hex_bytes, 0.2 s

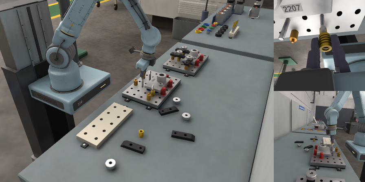R 36 558 1000, -15 99 7, -42 0 -91, 19. Base. Camera 667, 0 56 83, 100 0 0

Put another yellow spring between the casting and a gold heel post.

80E805857800800800FFF800800800
